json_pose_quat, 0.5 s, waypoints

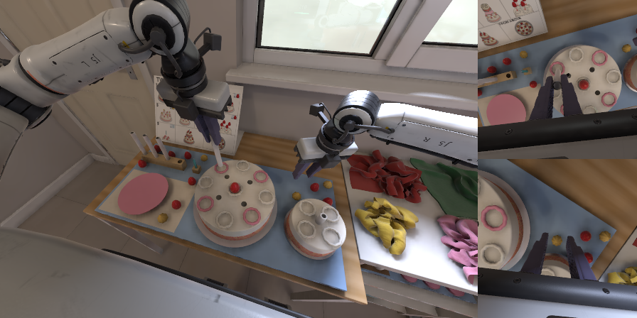R 493 -100 137, 17 7 -98, 38 -93 0, 36. L 441 171 271, 27 -3 -96, -12 -99 0, 15. Base. Camera 145 20 553, 64 17 -75, 26 -97 0
{"right": {"position": [0.493, -0.100, 0.137], "rotation": [0.020, -0.977, -0.192, -0.092], "gripper": 0.036}, "left": {"position": [0.441, 0.171, 0.271], "rotation": [0.007, 0.989, -0.061, 0.135], "gripper": 0.015}, "base": [0.000, 0.000, 0.000]}

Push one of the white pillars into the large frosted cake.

{"right": {"position": [0.530, -0.176, 0.076], "rotation": [0.017, -0.980, -0.169, -0.104]}, "left": {"position": [0.412, 0.066, 0.250], "rotation": [0.016, 0.981, -0.090, 0.169], "gripper": 0.000}, "base": [0.000, 0.000, -0.001]}
